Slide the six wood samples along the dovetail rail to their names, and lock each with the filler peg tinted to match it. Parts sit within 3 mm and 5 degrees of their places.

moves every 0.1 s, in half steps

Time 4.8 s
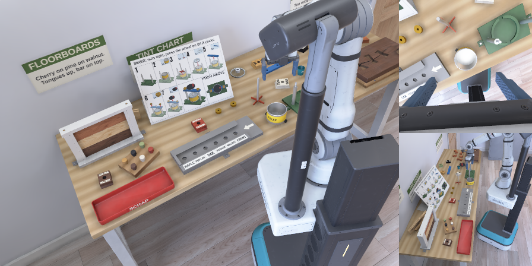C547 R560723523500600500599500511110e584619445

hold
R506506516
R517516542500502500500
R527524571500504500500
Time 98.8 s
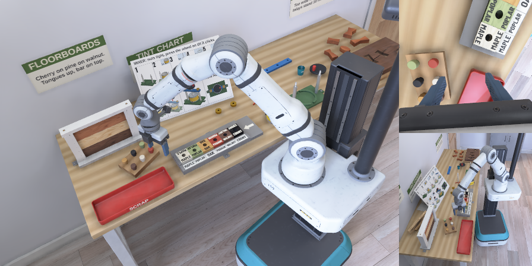C547 R434755464501600500582499443072e509639448

R404532524500474503500
R409532523502476501470
R430534519500480500500
R452532512499484502500
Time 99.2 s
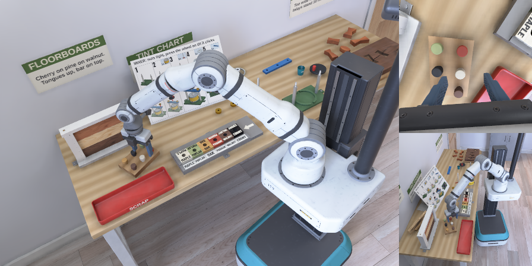C547 R418762469501600500590499457062e496653451

R476518505499490502500
R492506501
hold
hold
hold
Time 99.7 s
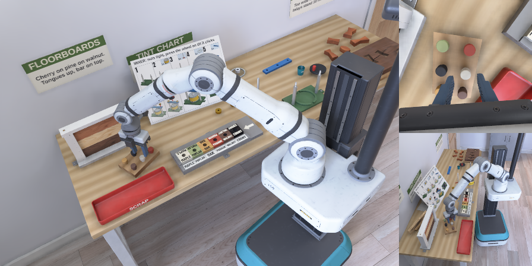C547 R416764469500600500591500460042e493656452

hold
R500514500
R500528500502500501500
R501538498
R501532498500500500460
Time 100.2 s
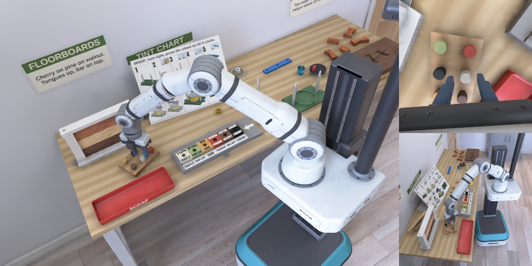C547 R416768469500600500591500460042e492658452

R500522500500502500460
R499510502500502500460
R500502500500500500466
hold
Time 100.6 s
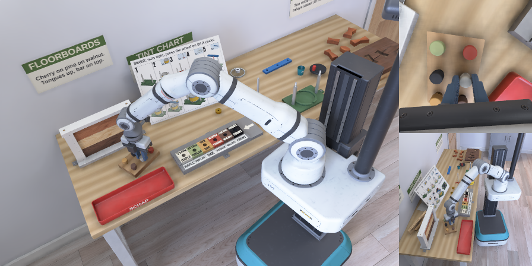C547 R416771469500600500591500459022e490659452

hold
hold
hold
R500474500
R504446501
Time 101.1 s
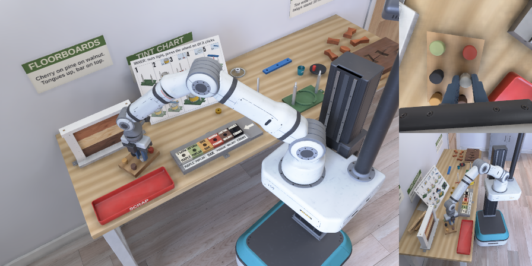C547 R416770469500600500591500459022e491659452

R524424500500496500500
R549424501500494500500
R577442499500492500500
R599466500500492500500
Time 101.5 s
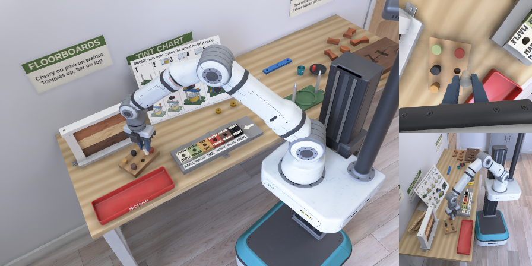C547 R422757469499600500592501462022e501647451

R610486498501490498500
R612496499500490497500
R610502498498490499500
R603508500500492500500
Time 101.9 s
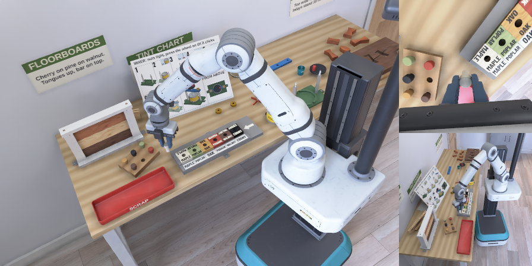C547 R447754469499600500595501469022e516635450

R579516500500494500500
R550524499501496498500
R523520499
hold
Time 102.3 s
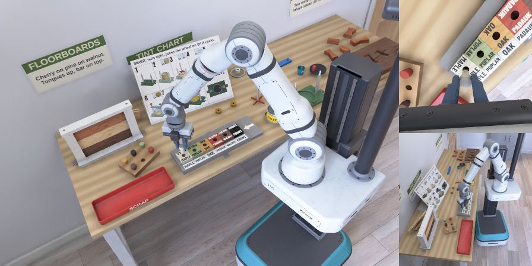C547 R459758468500600501596501472022e521632449

R500500500
hold
hold
hold
R500502500
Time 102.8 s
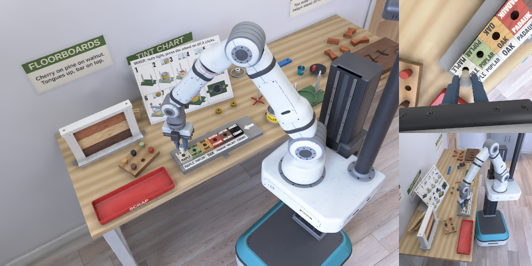C547 R459758468500600501596500472022e521632449

R500508500
R498510499
R498512499
R500510500
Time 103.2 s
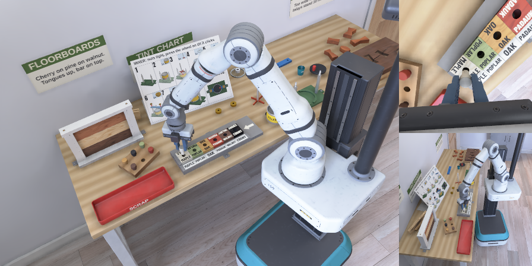C547 R459760468500600501596500472022e519633450

R500512500
R500510500
R500510500
R500510500
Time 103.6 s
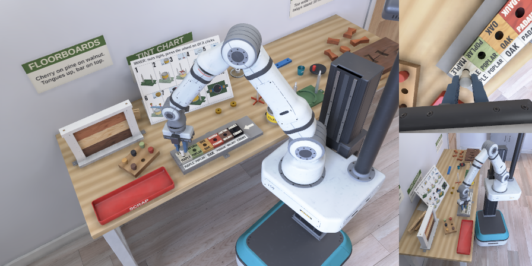C547 R459762468500600501596500472022e518634450

R502510501
R502510501
R500514500
R500512500
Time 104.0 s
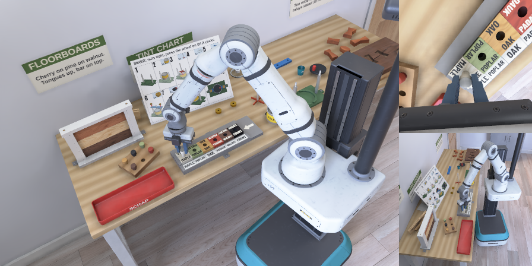C547 R459764468500600501596500472022e517635451

R500510500
R500510500
R500510500
R500510500
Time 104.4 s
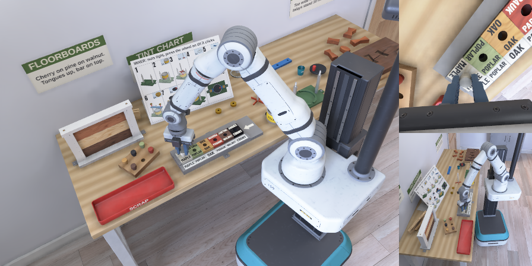C547 R459767468500600501596500472022e515636451

R500510500
R500512500
R500512500
R500510500
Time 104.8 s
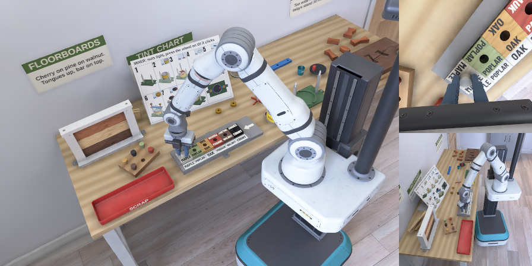C547 R459769468500600501596500472022e514637451

hold
hold
R500500500500500500515
R500498500
hold
